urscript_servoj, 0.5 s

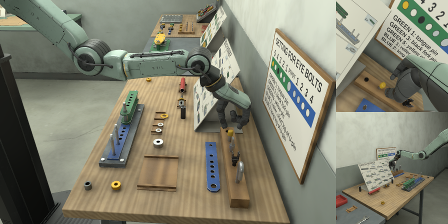R joints -4 41 57 5 -61 -8, 835 84 114, 0 -1 -100, 98 19 0, 16, tips 20 32 148, 20 82 150, 8 53 90, -13 48 80. Torso joints 760. Base. Camera 846 -732 626, -24 83 -50, 96 27 -1
servoj([-0.0666, 0.7186, 0.9925, 0.0798, -1.0716, -0.1404])
rq_move(219)
set_thumb([0.020, 0.032, 0.148])
set_index([0.020, 0.082, 0.150])
set_middle([0.008, 0.053, 0.090])
set_ring([-0.013, 0.048, 0.080])
set_torso([0.760])
set_base([0.000, 0.000, 0.0000])

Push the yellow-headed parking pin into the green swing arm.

servoj([-0.0782, 0.7127, 0.9616, 0.0743, -1.0342, -0.1308])
set_thumb([0.020, 0.031, 0.149])
set_index([0.020, 0.081, 0.150])
set_base([0.000, 0.000, 0.0002])
